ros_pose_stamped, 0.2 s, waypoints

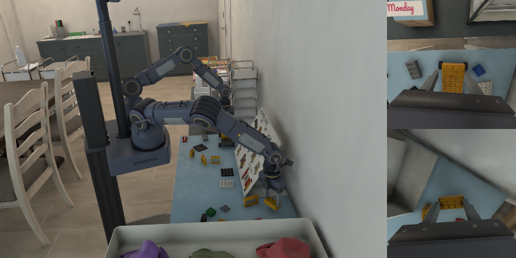R 482 -530 58, 7 1 -100, 24 -97 0, 57. L 587 177 83, 0 0 -100, 90 -44 0, 64. Base. Camera -108 -1428 883, 26 87 -42, 94 -32 -7
right_pose: {position: {x: 0.4820, y: -0.5303, z: 0.0584}, orientation: {x: -0.992, y: -0.123, z: -0.035, w: 0.003}}
right_gripper: {position: 0.0567}
left_pose: {position: {x: 0.5868, y: 0.1770, z: 0.0832}, orientation: {x: 0.850, y: 0.527, z: -0.001, w: 0.000}}
left_gripper: {position: 0.0637}
base: {forward: 0.0000, left: 0.0000, turn_left: 0.000}

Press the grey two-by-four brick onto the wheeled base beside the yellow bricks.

right_pose: {position: {x: 0.4508, y: -0.5005, z: 0.0893}, orientation: {x: -0.986, y: -0.162, z: -0.034, w: 0.005}}
right_gripper: {position: 0.0457}
left_pose: {position: {x: 0.5711, y: 0.1813, z: 0.0916}, orientation: {x: 0.891, y: 0.455, z: 0.004, w: -0.003}}
base: {forward: -0.0001, left: -0.0001, turn_left: 0.000}
